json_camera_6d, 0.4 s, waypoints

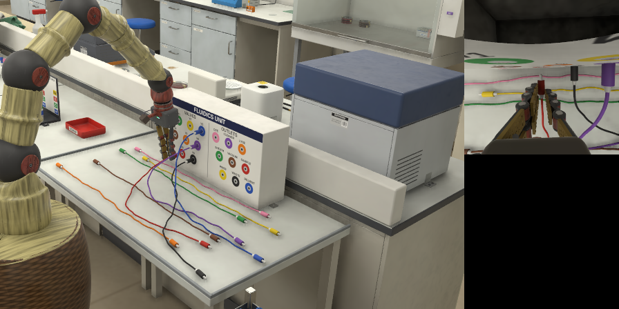R -219 -2 2047, 6 87 48, 68 32 -66, 12. Base. Camera 889, 4 -92 -39
{"arm": {"position": [-0.219, -0.002, 2.047], "rotation": [0.732, -0.368, 0.574, 0.679, 0.319, -0.661], "gripper": 0.012}, "base": [0.000, 0.000, 0.000]}

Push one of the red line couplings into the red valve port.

{"arm": {"position": [-0.213, -0.005, 2.050], "rotation": [0.732, -0.367, 0.575, 0.679, 0.320, -0.661], "gripper": 0.000}, "base": [0.000, 0.000, 0.000]}
